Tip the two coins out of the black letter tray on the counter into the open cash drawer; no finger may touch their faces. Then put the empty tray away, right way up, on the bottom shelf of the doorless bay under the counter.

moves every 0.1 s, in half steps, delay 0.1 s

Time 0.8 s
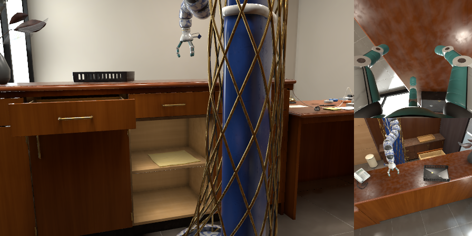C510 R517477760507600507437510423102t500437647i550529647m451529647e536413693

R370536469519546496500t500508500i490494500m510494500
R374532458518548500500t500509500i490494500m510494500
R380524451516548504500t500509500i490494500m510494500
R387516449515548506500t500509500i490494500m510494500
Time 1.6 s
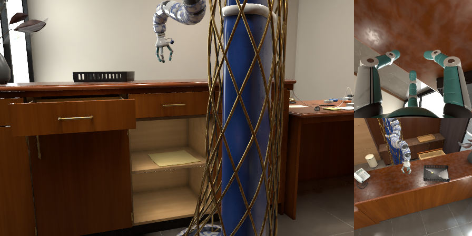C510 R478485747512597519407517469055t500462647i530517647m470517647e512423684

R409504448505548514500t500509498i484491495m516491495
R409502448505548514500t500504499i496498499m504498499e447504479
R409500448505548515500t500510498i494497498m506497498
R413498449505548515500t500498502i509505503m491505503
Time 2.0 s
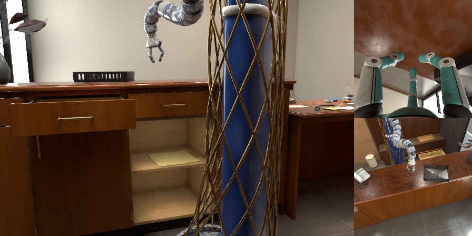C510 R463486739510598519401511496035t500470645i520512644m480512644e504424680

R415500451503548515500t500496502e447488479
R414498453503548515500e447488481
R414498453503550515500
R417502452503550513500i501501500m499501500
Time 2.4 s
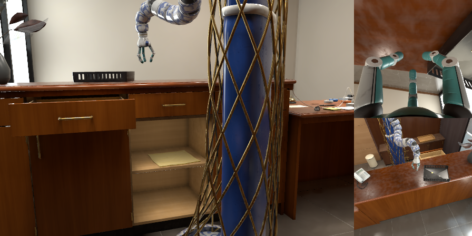C510 R448486732507598519403502524048t500467647i528516647m472516647e495423677

R417500452503550513500
R417500452503548515500e443492472
R417498452503548515500e442484474
R417500452501548515500
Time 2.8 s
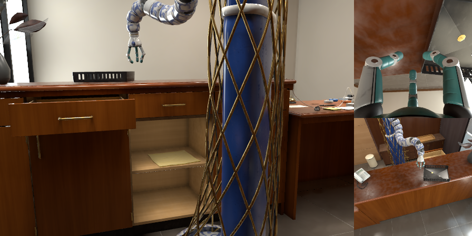C510 R434485724504598519413494550049t500467647i528516647m472516647e485424673

R419506452501550513500
R414500453503550513500
R415498451503550513500
R413498449503548513500
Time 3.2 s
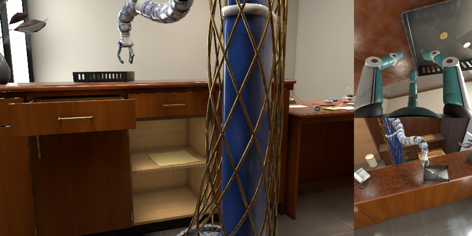C510 R420487717502598518432488572049t500467647i528516647m472516647e475423668

R415500449504548511500
R417502450504550511500e421490451
R418504448504550511500e418488448
R416502445506550512500
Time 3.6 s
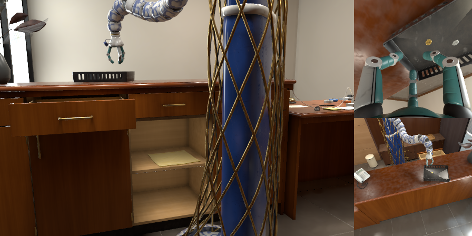C510 R406487709501598519455483588049t500467647i528516647m472516647e463422661

R418502446506548512500
R418502446506548512500
R422504447506546510500
R428510448506544510500
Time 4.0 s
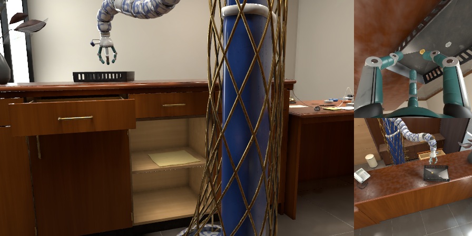C510 R393488701501598521482479596049t500467647i528516647m472516647e450420652

R441516455506538508500
R454522467504530507500
R474524480503520503500
R487514487
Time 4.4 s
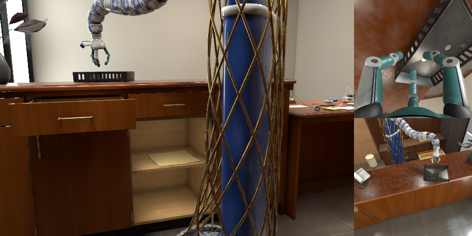C510 R383491695502597523504477597049t500467647i528516647m472516647e438418642

hold
hold
hold
hold
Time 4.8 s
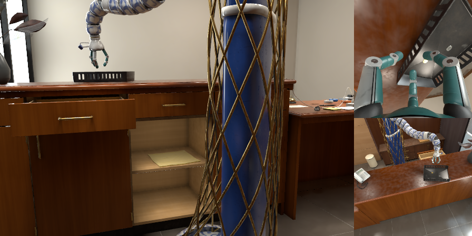C510 R382493694502597524507476597049t500467647i528516647m472516647e435418640

hold
R501496496
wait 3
R504506511
R505516524
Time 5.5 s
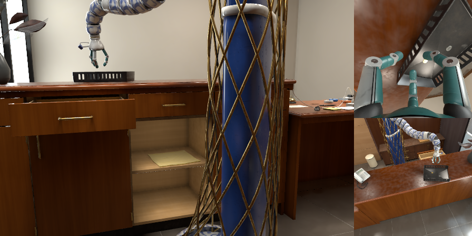C510 R382492694502597524507476597049t500467647i528516647m472516647e436418640

R505534532
R503546530
R505556515
R503556505
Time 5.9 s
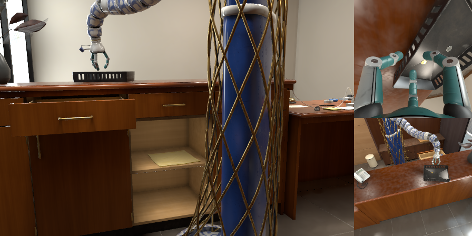C510 R382497698502597523507476597049t500467647i528516647m472516647e433417641

R501552496
R502548492
R500542490
R501534486
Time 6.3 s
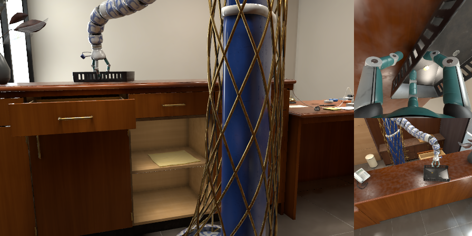C510 R382507699503597524507476597049t500467647i528516647m472516647e430419641

R503522488
hold
R501502496
hold
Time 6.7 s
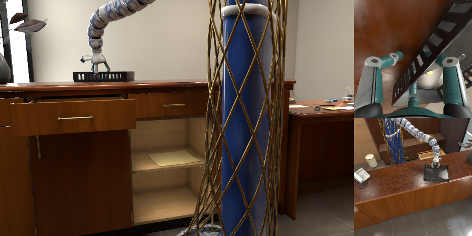C510 R382511698502597524507476597049t500467647i528516647m472516647e430421640

hold
hold
Rt500508503
Rt500516498
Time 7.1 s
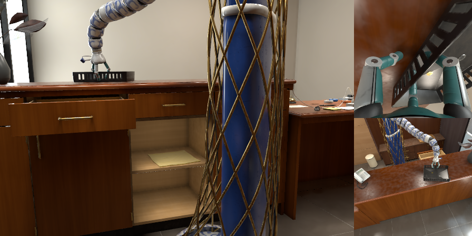C510 R382511698502597524507476597049t500467647i528516647m472517647e430421640

Rt500525489
Rt500526487
Rt500523484
Rt500519486
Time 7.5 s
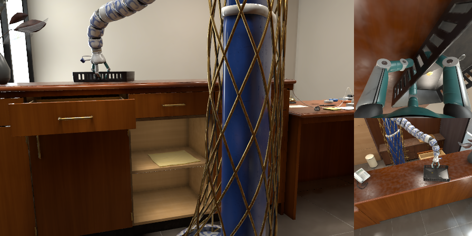C510 R382511698502597524507476597030t500497637i528516647m472517647e430421640

Rt500516486
Rt500515486
Rt500515478
Rt500515482
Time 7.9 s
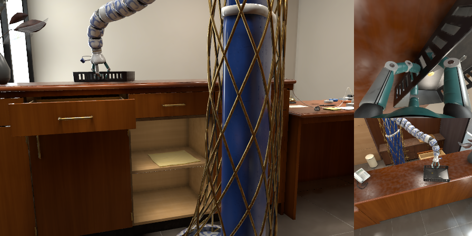C510 R382512698502597524507476597038t500509629i529522647m472522647e430421640

Rt500514487i500493500m500493500
Rt500512490m500491500
Ri499490499
hold
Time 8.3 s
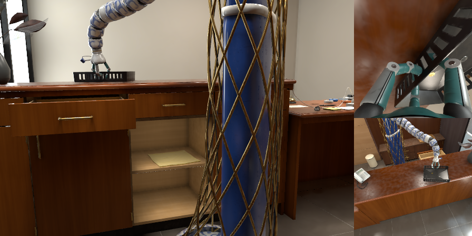C510 R382512698502597523507477597043t500512626i529525647m471525647e430421641

hold
hold
R502494499
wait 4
R501476496502496500500
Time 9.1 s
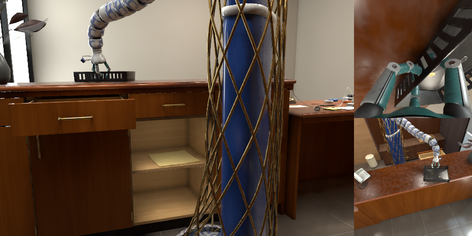C510 R382512698502597523507477597043t500512626i529525647m471526647e430421641

R499456494500492500500
R498440489500486500500
R497442485500478500500
R494454480500468500500
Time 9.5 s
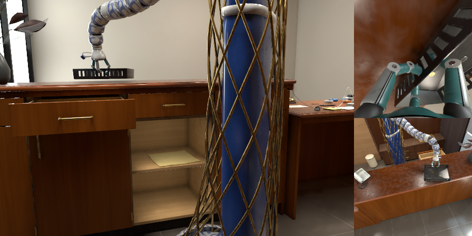C510 R382505697501598521502479598043t500512626i529526647m471526647e432421641

R497476477500460498500
R497490470502456499500
R497496469502454499500
R502498466502452499500
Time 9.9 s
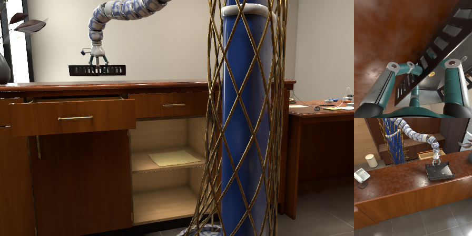C510 R381501694497598520481479596044t500513626i529526647m471526647e438424643

R504498466502452500500
R504496464503452503500
R505498462501452502500
R510500459502450500500
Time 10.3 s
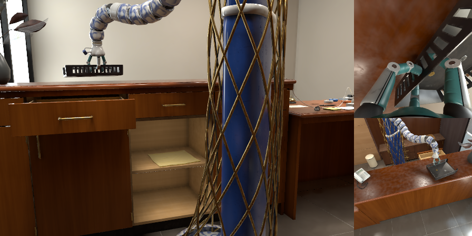C510 R381501689492598519455479587043t500512626i528525647m471526647e446430644

R508496457501450502500
R512496456501452502500
R514496456501452502500
R514494456501452502500
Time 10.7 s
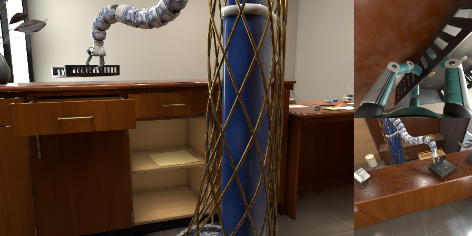C510 R383502682487598516433479571043t500512626i528525647m471526647e453434645

R515492454501452502500
R517492453501452502500
R520494449501452502500
R522494450502452500500
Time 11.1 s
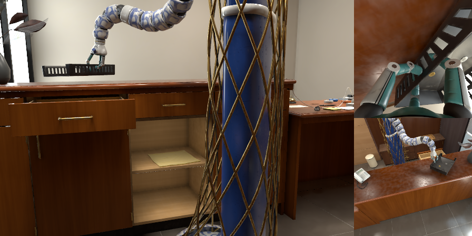C510 R385501674483598512416479551044t500513626i528526647m471526647e459437646

R521490447504452501500
R519488445506452501500e537506500
R521490445508452502500
R520488443510452500500
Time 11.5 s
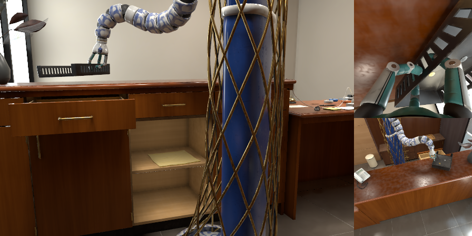C510 R389500666481598508406479526044t500513626i528526647m471526647e465439646

R520488441514454501500
R516486442516458502500
R513486445518464504500
R510488455516472504500
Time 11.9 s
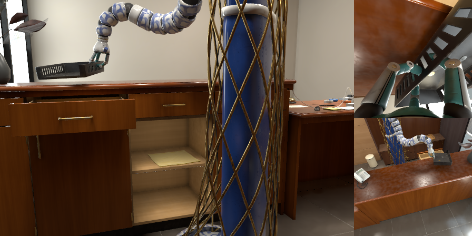C510 R392498657479597511402479499043t500512626i528525647m471526647e471440644

R510492467512480503500
R505492481508488502500
R501492488503494503500
hold
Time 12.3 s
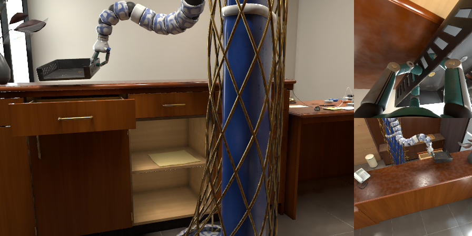C510 R393497653478596515403480487043t500512626i528525647m471526647e473441641

hold
R500496498499500506500
hold
hold
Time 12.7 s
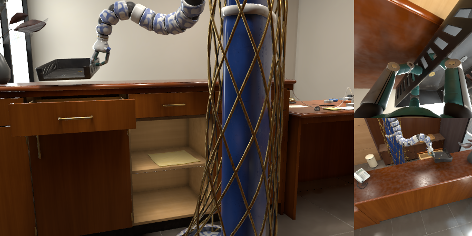C510 R393497652477596515403479486044t500513626i528525647m471526647e474441641

hold
hold
hold
R500498498501500504500
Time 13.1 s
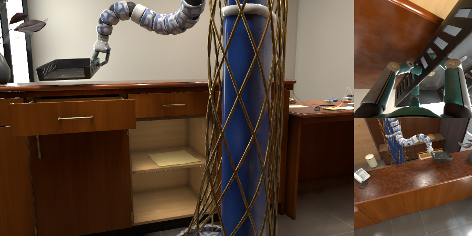C510 R393497652477596514403479486043t500512626i528525647m471526647e474441642

hold
hold
hold
R506494483507498506500
R515494471515496508500
